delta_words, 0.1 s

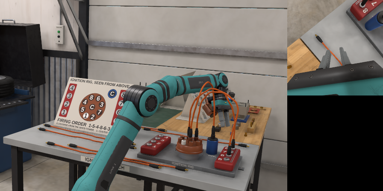R 433 431 1623, 16 90 -40, -78 -13 -61, 30. Base. Camera 539, 1 18 98, 100 -5 0

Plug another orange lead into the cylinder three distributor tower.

R right 42 down 20 away 3 tipnear 5 ccw 21 tipright 5 B500500500
